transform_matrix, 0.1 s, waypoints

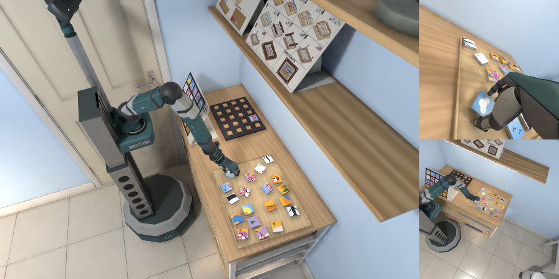R 488 -353 23, 3 2 -100, 72 -69 0, 37, tips 15 11 124, 15 83 125, 6 44 74. Base. Camera 162 -1058 1227, 19 62 -76, 93 -36 -6
matrix: 0.694 0.719 0.027 0.488 0.719 -0.695 0.024 -0.353 0.036 0.002 -0.999 0.023; gripper: 0.037; thumb: 0.015 0.011 0.124; index: 0.015 0.083 0.125; middle: 0.006 0.044 0.074
base: 0.000 0.000 0.000

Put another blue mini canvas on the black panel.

matrix: 0.691 0.722 0.026 0.488 0.722 -0.692 0.029 -0.353 0.039 -0.001 -0.999 0.024; gripper: 0.033; thumb: 0.015 0.017 0.124; index: 0.015 0.078 0.125
base: 0.001 0.000 0.000
